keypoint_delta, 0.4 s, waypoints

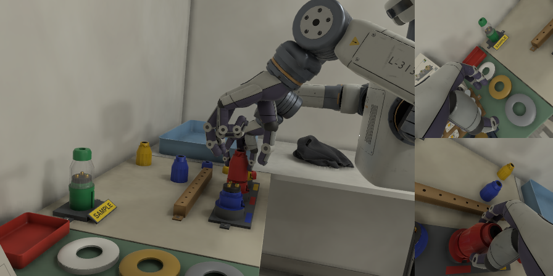R 117 278 959, -1 100 -1, -82 0 58, 52, tips 14 13 124, 24 79 125, 6 80 125, -10 43 56, -22 41 51. L 68 139 549, 0 100 0, 89 0 -45, 60, tips 15 -10 124, 24 -84 125, 6 -84 125, -10 -40 66, -22 -39 59. Camera 1171, 2 21 98, 100 -9 0

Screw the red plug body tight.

R498500499528499523481501478t501493500i500508500m501508500r500499502l500500503 L500499500t500499500i500500500m500501500r500500500l500500500
